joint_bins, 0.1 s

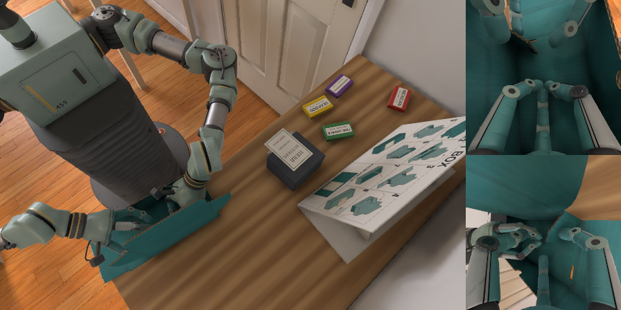R joints 76 44 -72 114 -129 58 9, 569 -61 62, 51 63 -59, -42 -42 -81, 57, tips 0 -36 146, 32 19 146, -31 18 147. L joints 87 28 -86 80 -89 72 -142, 578 14 15, 3 -62 -79, -98 -16 9, 0, tips 0 10 145, 9 -4 146, -2 -3 143. Torso joints 203. Base. Camera 854 57 804, -37 23 -90, 65 76 -7

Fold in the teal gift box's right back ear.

133 121 120 129 110 140 132 101 128 128 128 127 128 128 128 128 128 128 128 128 128 128 128 128 0 128 128 128 128 128 128 128 128 128 128 128 128 128
